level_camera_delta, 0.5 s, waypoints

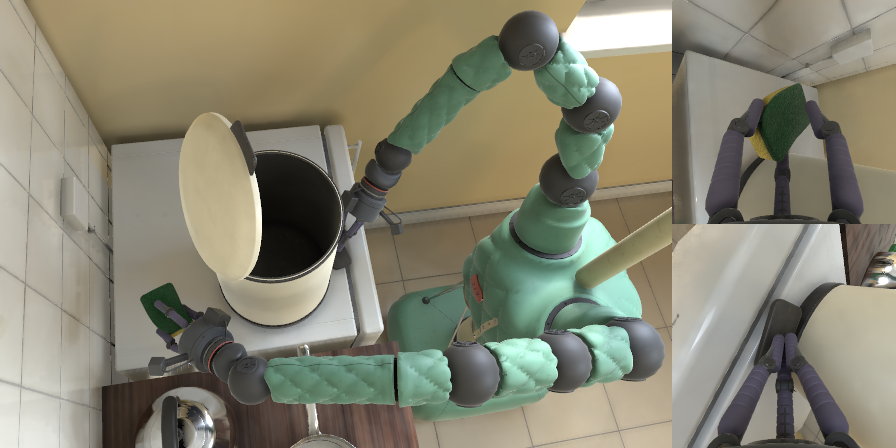R 109 1206 463, -41 70 -58, 5 -62 -78, 5. L -225 1073 257, -69 49 54, -35 -87 34, 55. Camera 1236, 8 92 39, 100 -8 0

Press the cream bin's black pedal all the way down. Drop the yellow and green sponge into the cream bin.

R498507499501500500502 L536462471498496500498
